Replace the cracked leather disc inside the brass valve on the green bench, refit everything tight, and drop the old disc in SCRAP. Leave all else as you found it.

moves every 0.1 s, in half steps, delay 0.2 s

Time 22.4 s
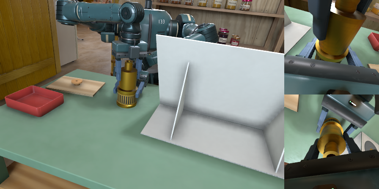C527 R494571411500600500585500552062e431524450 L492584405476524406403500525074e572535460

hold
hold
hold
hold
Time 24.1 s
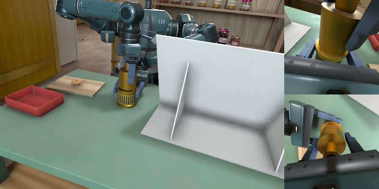C527 R494571411500600500520500402071e431519452 L492584405476524406403500525074e572535460

R500500500498610500500e503482506
R500500500500610500500
R500500500500612500500
R500500500500612498500
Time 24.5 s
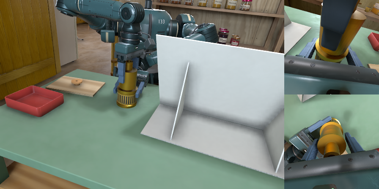C527 R494571411500600500442500418071e432515452 L492584405476524406403500525074e572535460

R500500500498610500500e505480508
R500500500498610500500
R500500500500610500500
R500500500500612498500
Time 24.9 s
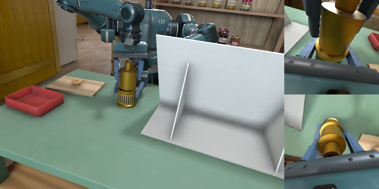C527 R494571411500600500401500486071e433512454 L492584405476524406403500525074e572535460

R500500500500610500500e509476509
R500500502500612500500
R500498500498610500500
R500500500500610500500
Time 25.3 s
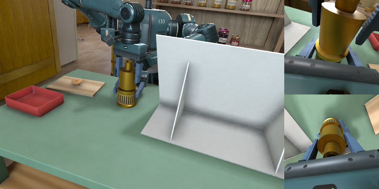C527 R494571411500600500423500564071e434508455 L492584405476524406403500525074e572535460

R502500500500610500500
R500500500500612500500e515476511
R500500500498604500500
R500500500500580500500
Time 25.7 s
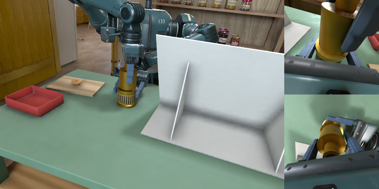C527 R494571411500600500493500600071e436504457 L492584405476524406403500525074e572535460

R500500500500550498500
R500500500500524500500
hold
hold
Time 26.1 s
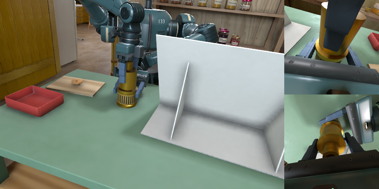C527 R494571411500600500544500590071e439500459 L492584405476524406403500525074e572535460

R500500500500500500482
hold
hold
hold
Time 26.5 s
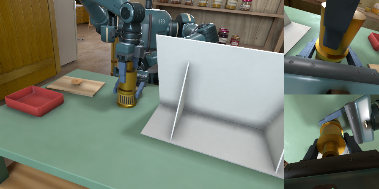C527 R494571411500600500545500589062e439500459 L492584405476524406403500525074e572535460

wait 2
R500500502500454500500
R500500502500408500500
R500498500502388500500
R500498500502388500500
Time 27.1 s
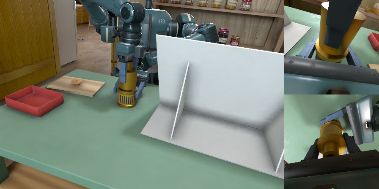C527 R494571411500600500535500594062e438500458 L492584405476524406403500525074e572535460

R500498500502388500500
R500498500502390500500
R500498500502390502500e496516494
R500498500502390502500
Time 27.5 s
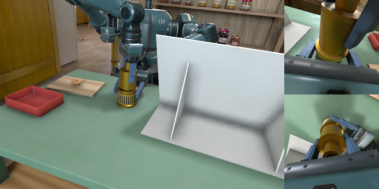C527 R494571411500600500454501589062e435506456 L492584405476525406403500525074e572535460

R500498500502390502500
R500498500500388502500
R500498500500390502500
R500498500500388502500
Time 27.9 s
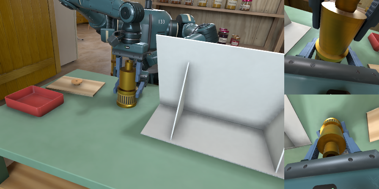C527 R494571411501600500404501527062e433510455 L492584405476525406403500525074e572535460

R500498500500390502500e500510496
R500498500500388502500
R500496500500390502500
R500496500498390502500
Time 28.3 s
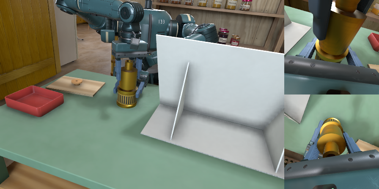C527 R494571411501600500415501447062e432514453 L492584405476524406403500525074e572535460

R500496500498390502500
R502496500498388502500
R502496500498390502500e500506498
R502496500498388502500
